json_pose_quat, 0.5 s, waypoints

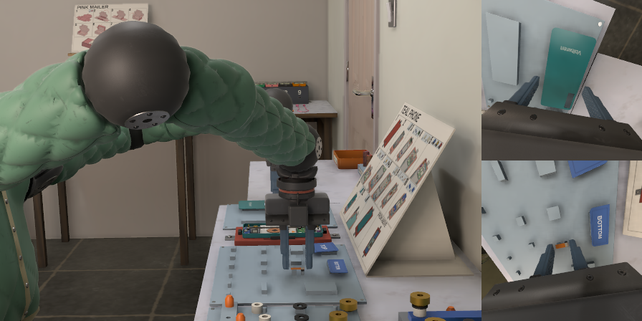R 671 134 850, 0 0 -100, 98 21 0, 30. L 548 597 866, 0 0 -100, -23 97 0, 84. Camera 857 -1072 1269, -23 96 -19, 97 23 -3
{"right": {"position": [0.671, 0.134, 0.850], "rotation": [0.001, -0.628, -0.778, 0.000], "gripper": 0.030}, "left": {"position": [0.548, 0.597, 0.866], "rotation": [0.000, -0.117, 0.993, 0.000], "gripper": 0.084}}

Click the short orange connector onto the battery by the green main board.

{"right": {"position": [0.671, 0.134, 0.847], "rotation": [0.000, -0.628, -0.778, -0.001], "gripper": 0.021}, "left": {"position": [0.548, 0.596, 0.867]}}
